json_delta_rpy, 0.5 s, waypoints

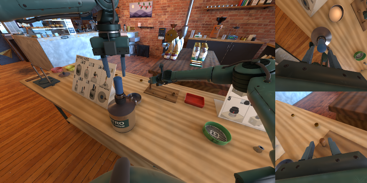R 714 -214 104, 79 14 -59, 18 -98 1, 46. L 444 25 316, -1 -1 -100, -2 -100 1, 46. Base. Head -8 37. Camera 116 -12 472, 79 -11 -60, -14 -99 0

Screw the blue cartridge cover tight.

{"right": {"position": {"x": 1.2, "y": 0.5, "z": 0.3}, "rotation": {"roll": -0.3, "pitch": -0.4, "yaw": -0.3}}, "left": {"position": {"x": -0.3, "y": 0.0, "z": 0.9}, "rotation": {"roll": 0.6, "pitch": 0.1, "yaw": 61.5}}}
